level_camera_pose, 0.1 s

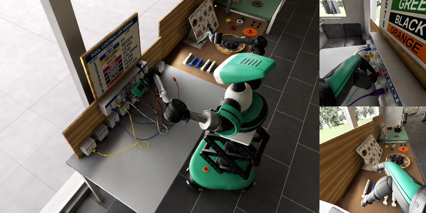R 310 1088 1468, -60 71 37, 52 0 85, 96, tips 15 -12 123, 21 106 124, 4 106 125, -13 107 122, -28 104 102. L -196 1142 981, -54 80 27, 45 1 89, 0, tips 13 -37 123, 16 -59 126, 7 -45 63, -10 -43 56, -22 -42 51. Base. Camera 1353, 0 79 61, 100 0 0
R578772617440571537552500585096t500500500i500500500m500500500r500500500l500500500 L451786495446580527545501589000t500500500i500500500m500500500r500500500l500500500 B500500500

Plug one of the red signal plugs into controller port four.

R577772617440571536552500585096 L451786495447579530549500587000t510467483i508537479
